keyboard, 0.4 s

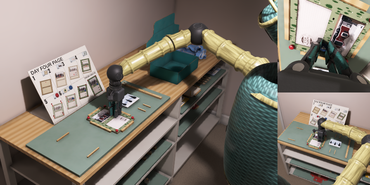R -96 1001 1455, -1 100 0, -84 -1 54, 21. Camera 1044, 1 52 86, 100 -3 0

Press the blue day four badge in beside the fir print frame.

> r2 z11
